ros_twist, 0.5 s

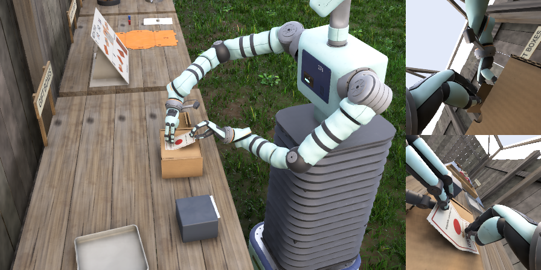R 594 -109 97, 18 29 -94, 50 80 34, 0, tips 11 36 103, 18 41 105, 3 42 105. L 514 -92 112, 96 9 -27, -28 15 -95, 0, tips 12 -34 105, 17 -46 105, 4 -46 105. Base. Camera 904 1167 1008, -27 -78 -56, -95 32 1

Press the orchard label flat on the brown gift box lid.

right_twist: {linear: {x: 0.001, y: 0.000, z: -0.001}, angular: {x: 0.00, y: 0.00, z: 0.00}}
right_gripper: {position: 0.000}
right_thumb: {thumb_x: 0.000, thumb_y: 0.000, thumb_z: 0.000}
right_index: {index_x: 0.000, index_y: 0.000, index_z: 0.000}
right_middle: {middle_x: 0.000, middle_y: 0.000, middle_z: 0.000}
left_twist: {linear: {x: 0.000, y: 0.000, z: 0.000}, angular: {x: 0.00, y: 0.00, z: 0.00}}
left_gripper: {position: 0.016}
left_thumb: {thumb_x: 0.002, thumb_y: 0.021, thumb_z: 0.000}
left_index: {index_x: 0.000, index_y: -0.013, index_z: 0.000}
left_middle: {middle_x: 0.000, middle_y: -0.013, middle_z: 0.000}
cmd_vel: {linear: {x: 0.000, y: 0.000}, angular: {z: 0.000}}
